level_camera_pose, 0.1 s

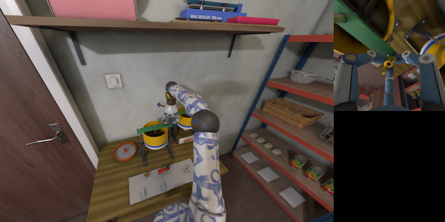R 23 485 620, -2 100 -1, 84 2 54, 14, tips 0 -17 132, 13 8 132, -12 7 132. Base. Camera 1622, 0 53 85, 100 0 0
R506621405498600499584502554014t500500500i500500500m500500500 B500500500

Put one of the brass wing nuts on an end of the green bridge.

R506622405498600499584502554000t500503499i499498499m501498499
